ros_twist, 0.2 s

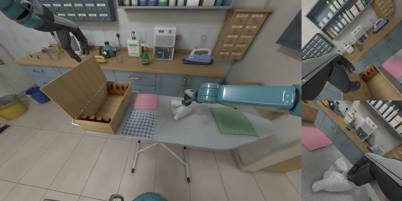R 580 -157 973, 11 1 -99, 99 8 11, 0, tips 12 45 122, 17 57 126, 4 49 123. L 502 302 1267, 20 -1 -98, -98 -1 -20, 36, tips 15 -21 124, 21 -72 126, 4 -72 125. Base. Head 6 43. Camera 141 8 1397, 73 7 -68, 10 -99 0

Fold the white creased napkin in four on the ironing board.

right_twist: {linear: {x: -0.072, y: -0.040, z: -0.058}, angular: {x: -0.01, y: 0.10, z: 0.00}}
right_gripper: {position: 0.000}
right_thumb: {thumb_x: 0.000, thumb_y: 0.000, thumb_z: 0.000}
right_index: {index_x: 0.000, index_y: 0.000, index_z: 0.000}
right_middle: {middle_x: 0.000, middle_y: 0.000, middle_z: 0.000}
left_twist: {linear: {x: 0.000, y: 0.000, z: 0.000}, angular: {x: 0.00, y: 0.00, z: 0.00}}
left_gripper: {position: 0.036}
left_thumb: {thumb_x: 0.000, thumb_y: 0.000, thumb_z: 0.000}
left_index: {index_x: 0.000, index_y: 0.000, index_z: 0.000}
left_middle: {middle_x: 0.000, middle_y: 0.000, middle_z: 0.000}
cmd_vel: {linear: {x: 0.000, y: 0.000}, angular: {z: 0.00}}
head: {pan: 0.00, tilt: 0.00}
